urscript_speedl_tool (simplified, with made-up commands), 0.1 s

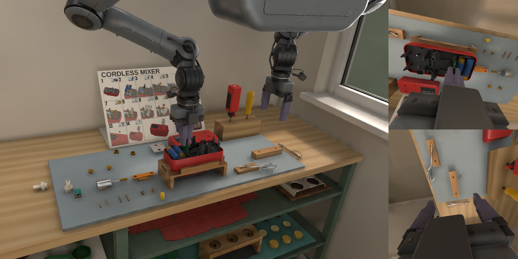R 321 441 1088, 0 100 0, -46 0 89, 94. L 8 492 917, 0 100 0, -89 0 -45, 5. Base. Camera 642, 3 44 90, 100 -7 0

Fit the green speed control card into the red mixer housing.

right: speedl(in_tool([0.000, 0.000, 0.000, 0.00, 0.00, 0.00]), a=5)
right: rq_move(0)
left: speedl(in_tool([0.001, -0.005, 0.018, 0.00, 0.00, 0.00]), a=5)
left: rq_move(254)
set_base([0.000, 0.000, 0.00])
